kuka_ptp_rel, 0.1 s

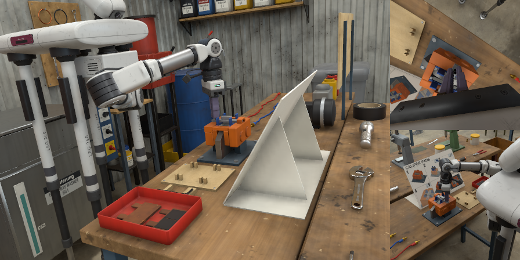R joints 63 101 -70 122 -69 101 -160, 618 0 138, 0 -1 -100, -68 73 0, 9. Torso joints 580. Base. Camera 1108 -962 400, -49 82 -28, 87 49 -11

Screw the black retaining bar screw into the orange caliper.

PTP_REL {A1 0.85, A2 2.39, A3 -1.16, A4 0.16, A5 1.09, A6 -2.39, A7 11.87}
GRIP(0.3)
